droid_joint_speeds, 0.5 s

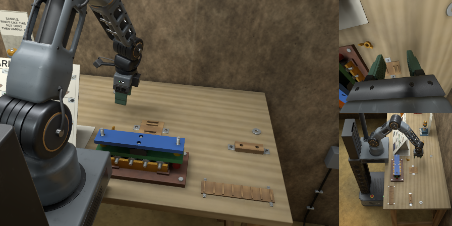R joints 11 34 111 13 38 68, 480 -58 948, 0 15 -99, 100 -1 0, 52. Torso joints 584. Base. Camera -349 -308 1522, 80 9 -60, 13 -99 3

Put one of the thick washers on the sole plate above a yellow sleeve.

[-0.30, 0.52, -0.84, -0.32, 0.24, 0.57, 0.45, 0.000, 0.000, 0.000, 0.000]
